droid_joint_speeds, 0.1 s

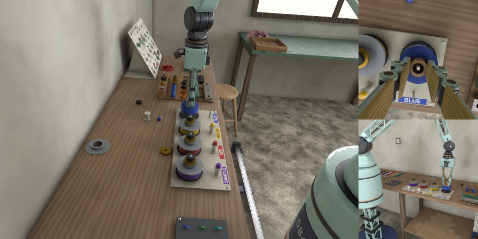R joints 61 48 109 0 22 -61, 386 -644 97, 0 0 -100, 0 -100 0, 32. Torso joints 228. Base. Camera 435 312 610, 0 -84 -55, -100 -4 6

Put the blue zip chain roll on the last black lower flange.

[0.00, 0.02, 0.00, 0.00, -0.02, 0.00, 0.87, 0.000, 0.000, 0.000, 0.00]
